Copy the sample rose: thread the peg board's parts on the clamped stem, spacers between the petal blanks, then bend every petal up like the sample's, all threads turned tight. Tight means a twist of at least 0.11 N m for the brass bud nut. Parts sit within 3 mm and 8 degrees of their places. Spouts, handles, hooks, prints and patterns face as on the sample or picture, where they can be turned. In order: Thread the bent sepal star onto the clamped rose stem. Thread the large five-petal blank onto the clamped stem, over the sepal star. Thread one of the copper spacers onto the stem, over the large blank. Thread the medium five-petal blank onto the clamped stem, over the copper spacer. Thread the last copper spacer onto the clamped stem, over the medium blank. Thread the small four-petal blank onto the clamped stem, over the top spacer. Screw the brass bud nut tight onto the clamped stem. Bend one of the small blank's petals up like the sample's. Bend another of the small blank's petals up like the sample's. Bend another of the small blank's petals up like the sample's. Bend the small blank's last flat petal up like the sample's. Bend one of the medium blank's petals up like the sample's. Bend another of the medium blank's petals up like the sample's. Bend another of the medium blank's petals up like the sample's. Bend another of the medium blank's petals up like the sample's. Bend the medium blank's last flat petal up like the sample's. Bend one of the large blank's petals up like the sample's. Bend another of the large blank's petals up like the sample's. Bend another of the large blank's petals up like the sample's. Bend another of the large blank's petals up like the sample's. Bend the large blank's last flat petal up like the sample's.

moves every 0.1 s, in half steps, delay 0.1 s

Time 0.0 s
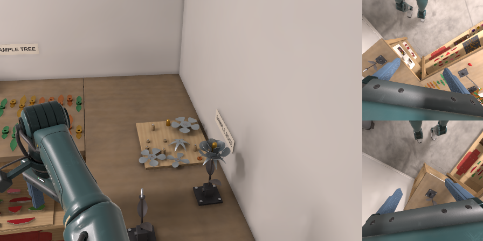C534 R448643376500600501418500557110e483600310 L374625433500600500418500557110e303584415

hold
B502502495
B507507482
B515514466
B522520451
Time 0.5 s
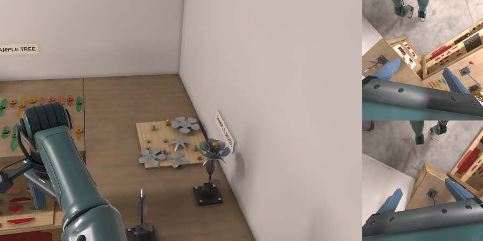C534 R449643375500600501420500560110e482600309 L378624434500600500420500560110e304584418

B526523441
B528525435
B528525435
B526523440
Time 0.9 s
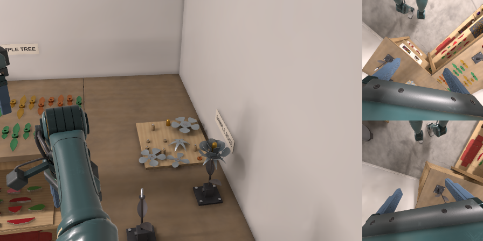C534 R457643374500600501432500573110e478600303 L397625445499600500432500573110e321584441

B522520448
B516515462
B509508479
B503504491
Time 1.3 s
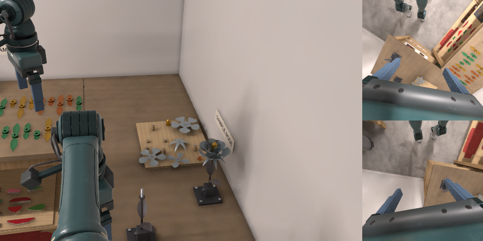C534 R463643372500600500443500582110e472600298 L414625451499600500443500582110e340584459

B502506488
B506513475
B510520461
B513526451
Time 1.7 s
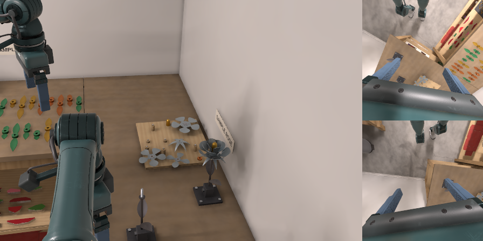C534 R463643370500600501448499585110e470600297 L419624452500600500448500585110e345584463

B515530443
B516531440
B516530441
B515528445
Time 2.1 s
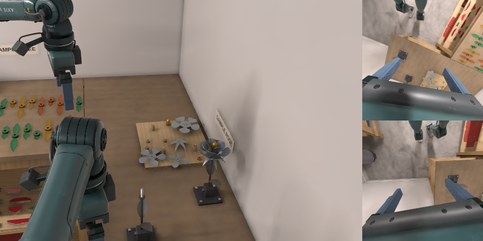C534 R464643367500600501463500593110e458600293 L434624455499600500464500593110e363584478

B513525453
B509518465
B505511477
B502505490
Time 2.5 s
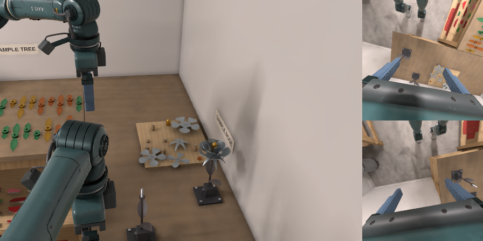C534 R465643365500600500476500597110e448600292 L447625456499600500476500597110e381584489

B501505492
B501510483
B501518469
B502524458
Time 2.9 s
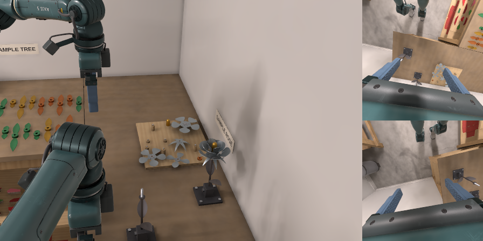C534 R464643363500600501480499598110e445600292 L450624455499600500480500598110e385584491

B503529450
B504532445
B504533443
B504532445
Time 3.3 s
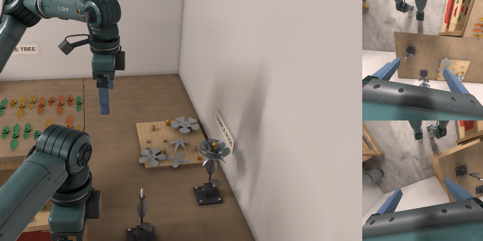C534 R459643361500600500496500600110e430600292 L459624453499600500496500600110e400584499

B503529449
B503525457
B502519467
B501512478
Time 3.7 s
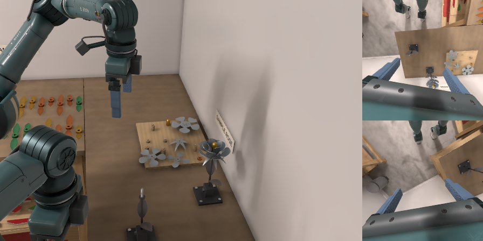C534 R454643359500600500510500599110e415600296 L468624451499600500510500599110e417584504

B500505490
B499504492
B497509483
B495517469
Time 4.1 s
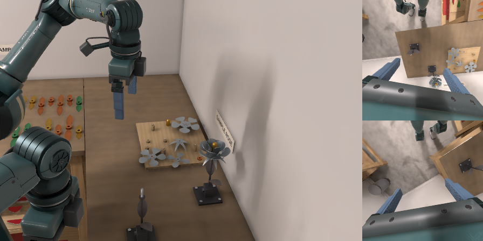C534 R452643358500600500514499599110e410600297 L470624449499600500514500599110e422584505

B493524456
B492529447
B492533441
B492533440
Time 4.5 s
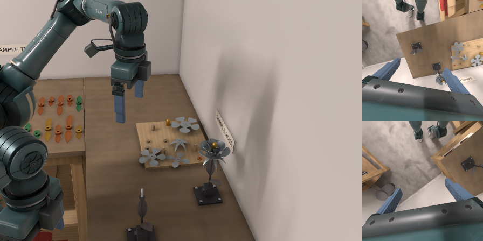C534 R443643357501600500528500596110e394600302 L473624445499600500528500596110e432584507

B492532442
B493528448
B494524457
B495517468
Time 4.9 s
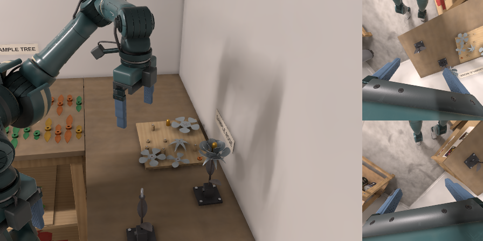C534 R432643358501600500544500590110e374600312 L477624439499600500544500590110e447584507

B497510482
hold
hold
hold
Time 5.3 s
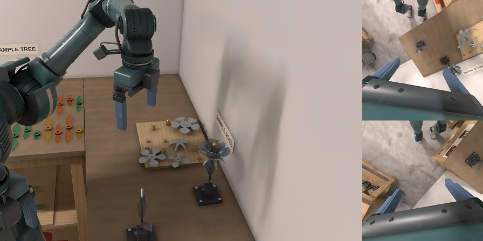C534 R429643359501600500548500588110e367600317 L478624438499600500548500588110e453584507

hold
hold
hold
hold
L503500512500496500500
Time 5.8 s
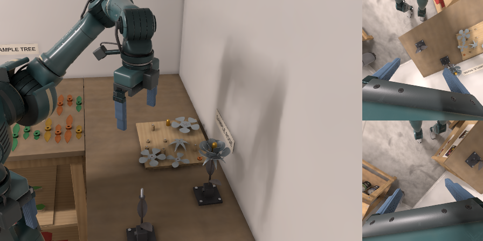C534 R429643359501600500548500588110e368600317 L478625438500600500548500588110e452584507

L508500529500490500500
L516500555500480500500
L523502579500472500460e499536559
L527508600500464500500
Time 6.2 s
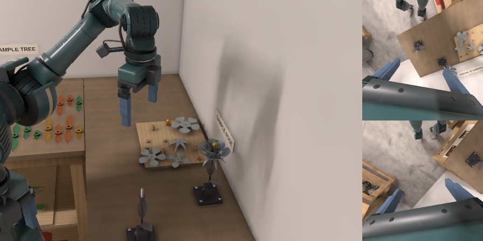C534 R429643359501600500548500588110e367600317 L479624444500600500541500591110e452586512

L533518611500458500500
L531540612500454500500e495574578
L528562602501454502500e500590570
L526580591501456502500e496592561
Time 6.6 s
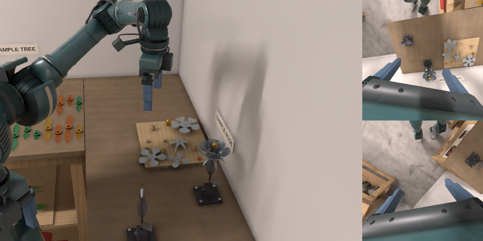C534 R429643359501600500548500588110e367600317 L486629467500600499511501599102e451599529

L525590582503456501500e488590557
L523592579502458499500e482588548
L523594579500458500500
L523594579500456500500
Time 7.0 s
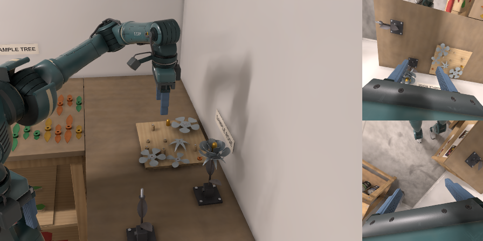C534 R429643359501600500548500588110e367600317 L491648486500600500478500597070e448619542

L522594577502456499500
L522594577503458501500
L523596579501458502500
L523594579500458500500e464538522
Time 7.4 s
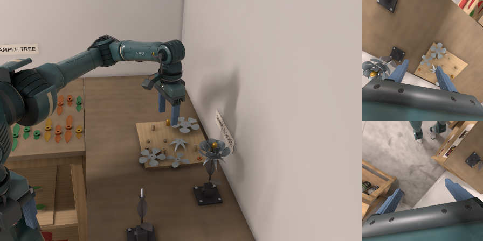C534 R429643359501600500548500588110e367600317 L496668503499600500447500585070e441636549

L523594579502458499500
L523592579502458499500
L523592579501458497500
L519586574502462499500
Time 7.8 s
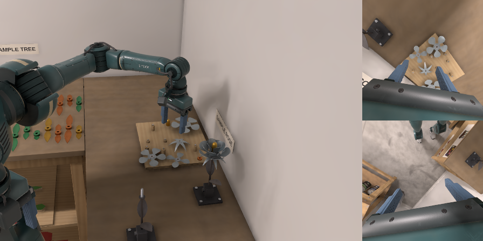C534 R429643359501600500548500588110e367600317 L501689521499600500423499564070e434642552

L519576567502470499500
L519564560501478497500
L516552552500484500500e511482498
L510538539500490500500
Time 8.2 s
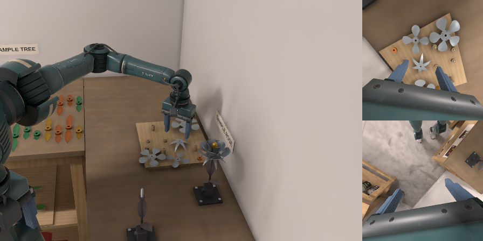C534 R429643359501600500548500588110e367600317 L505706536500600500410500543070e433643553

L508526526502494499500
hold
L501502502
L500500500
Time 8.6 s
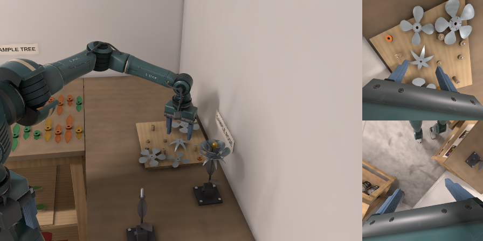C534 R429643359501600500548500588110e367600317 L507712542500600500408500538070e435640552

hold
hold
L502508496
L504516495
L505526494
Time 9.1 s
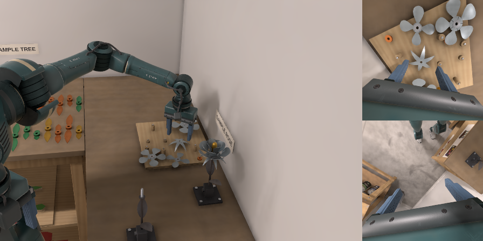C534 R429643359501600500548500588110e367600317 L507714541500600500408500538070e435640552

L504532495
L502528496
L500520500500500500471
L500510500
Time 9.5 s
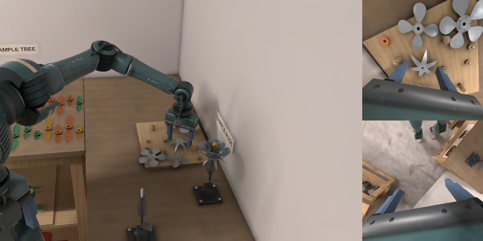C534 R429643359501600500548500588110e367600317 L508720540500600500408500538070e438639550

L500506500
hold
L500500500
hold
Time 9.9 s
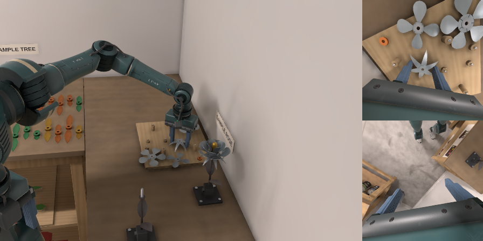C534 R429643359501600500548500588110e367600317 L508721541500600500408499538049e439639550

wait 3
L500488500
L500472500
L499450498
L497436492
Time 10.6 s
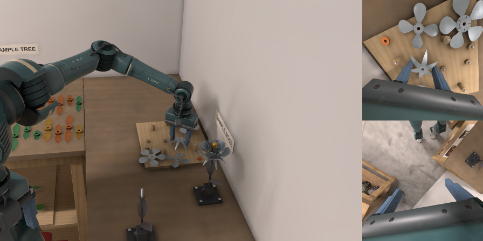C534 R429643359500600500548500588110e367600317 L508718541500600500408500538049e438639551

L492432467498504501500
L484436441498508501500
L478442415500512500500
L474448399500514500500
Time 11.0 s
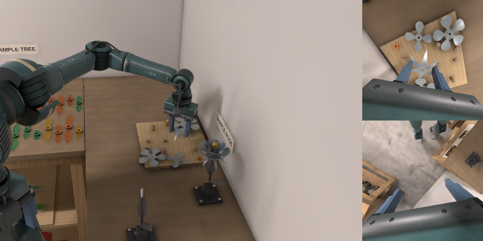C534 R429643359500600500548500588110e367600317 L506703534500600500409500541049e434640552

L474450394500514500500
L473448393498514501500
L473448393498514501500
L471448391498514501500
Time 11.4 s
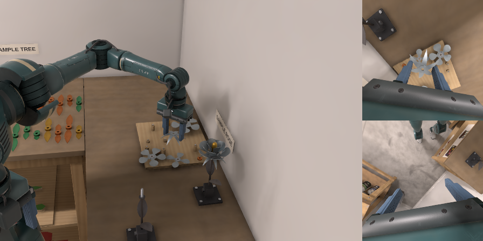C534 R429643359500600500548500588110e368600317 L500692511500600500414500551049e437638551

L473450393498514501500
L471448391500514500500
L471448391500514500500
L473452393498514501500e554458451
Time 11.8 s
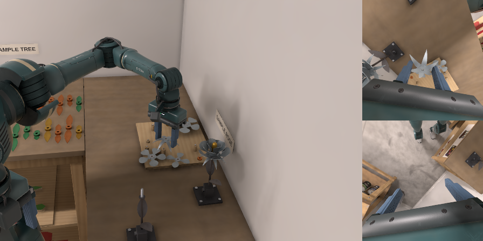C534 R429643359500600500548500588110e368600317 L494680488501600500420500559049e446633545

L472460388498514501500
L471470387500514500500
L470484382500516500500
L471496387498514501500e550464417
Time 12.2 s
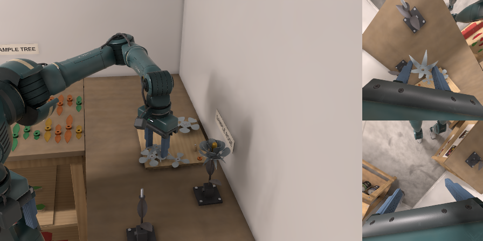C534 R429643359501600500548500588110e368600317 L488672463500600501427500568049e459624532

L475510400498510501500
L480518421497506499500
L488522447497504499500
L495520472
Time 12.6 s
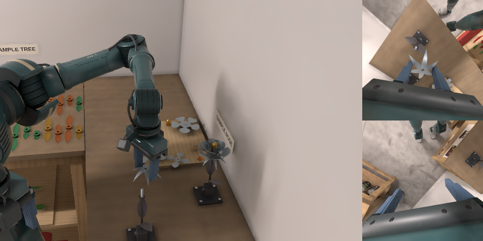C534 R429643359500600500548500588110e368600317 L482673442500600500432500574049e469618516

L497512488
hold
hold
hold
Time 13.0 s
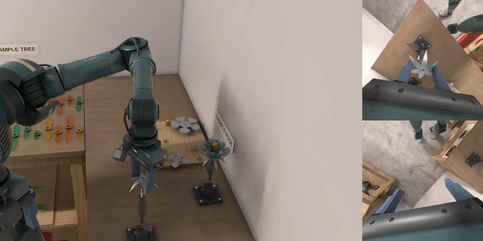C534 R429643359501600500548500588110e368600317 L481676438500600500433500574049e470619512

hold
L500502490504500502500
L499506481506500505500
L499510477506500505500
L500510478505500504500
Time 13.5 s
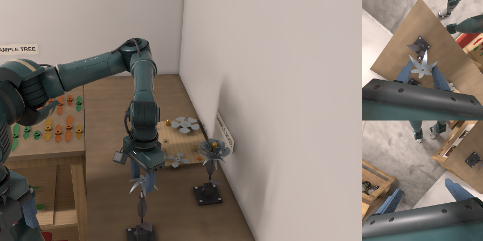C534 R429643359501600500548500588110e367600317 L481676436498600502433497574049e471618509

L498510487502500503500
L499512496
L500512500
L501512502
